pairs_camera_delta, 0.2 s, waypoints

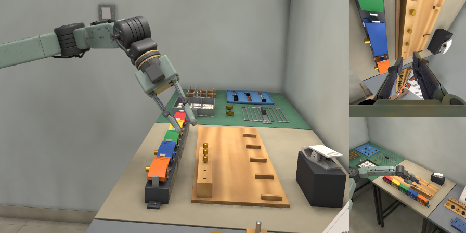R 19 10 848, 49 85 -21, 86 -51 -5, 24. Base. Camera 350, 1 -97 -25

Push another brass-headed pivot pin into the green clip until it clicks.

position x=+17 y=+9 z=-4 rotation rx=-3.3 ry=-11.6 rz=+7.0
